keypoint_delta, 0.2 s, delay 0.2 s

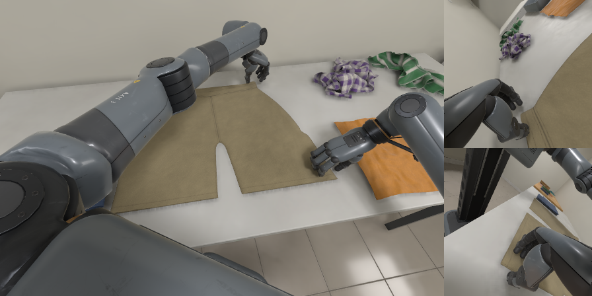R 314 493 279, 0 100 0, -99 0 -16, 39, tips 17 19 123, 26 74 125, 6 75 125, -15 76 121. L 133 476 691, -7 98 16, -93 -1 -37, 39, tips 17 -19 124, 26 -74 125, 6 -75 124, -15 -75 121. Base. Head 22 54. Camera 1311, 0 81 58, 100 0 0

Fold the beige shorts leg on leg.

R500501500505500501496500499t500500500i500501499m500501499r500500500 L501505500496500499504501502t500500500i500500500m500499500r500500500 E500500
